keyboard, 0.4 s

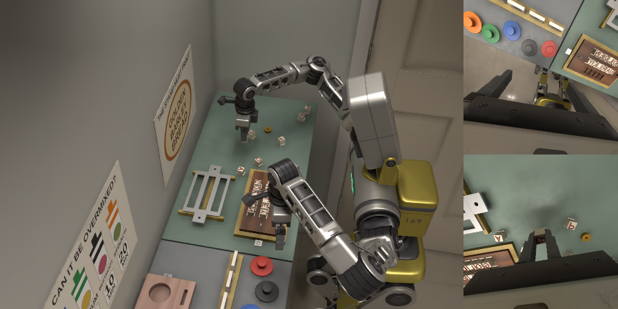R 26 1301 1374, 0 100 1, 18 -1 98, 19. L 108 1139 848, 0 100 0, 4 0 100, 110. Base. Camera 1382, -1 71 70, 100 2 0

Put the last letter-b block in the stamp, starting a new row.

R> d45 s84 q34 x19
